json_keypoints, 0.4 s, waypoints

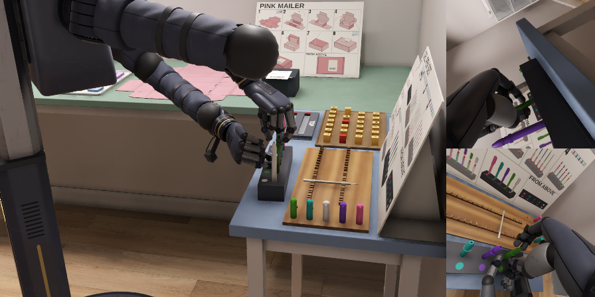R 423 -297 130, 0 0 -100, 52 -86 0, 20, tips 15 30 124, 24 64 125, 7 64 125, -10 40 66, -22 39 59. L 417 -296 66, 70 -66 -26, 68 73 0, 3, tips 16 -33 124, 16 -59 125, 7 -44 69, -10 -41 61, -21 -40 55. Base. Camera -205 -1308 615, 40 83 -39, 89 -45 -5
{"right": {"points": [423.3, -297.2, 249.9, 412.6, -280.0, 129.9, 433.1, -314.0, 129.8], "thumb": [14.8, 29.5, 124.1], "index": [23.5, 64.2, 125.5], "middle": [6.6, 64.3, 125.3], "ring": [-9.9, 40.2, 66.0], "little": [-21.6, 38.9, 59.2]}, "left": {"points": [332.8, -216.9, 97.6, 425.3, -287.7, 66.5, 409.4, -304.6, 66.5], "thumb": [15.9, -33.0, 124.1], "index": [15.7, -58.6, 125.4], "middle": [6.5, -43.9, 68.8], "ring": [-9.6, -40.8, 60.8], "little": [-21.5, -39.7, 55.2]}, "base": [0.0, 0.0, 0.000]}

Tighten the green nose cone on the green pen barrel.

{"right": {"points": [423.3, -297.2, 249.8, 412.4, -279.8, 129.9, 433.2, -314.1, 129.8], "thumb": [14.9, 29.4, 124.1], "index": [23.4, 64.9, 125.3], "middle": [6.6, 64.2, 125.3], "ring": [-10.0, 40.5, 65.4], "little": [-21.4, 38.9, 59.3]}, "left": {"points": [332.6, -216.9, 97.2, 426.8, -285.8, 66.1, 407.5, -306.4, 66.1], "thumb": [14.9, -30.1, 124.1], "index": [15.0, -63.5, 125.4], "middle": [6.6, -42.9, 72.4], "ring": [-9.6, -40.8, 64.5], "little": [-21.5, -39.4, 58.9]}}
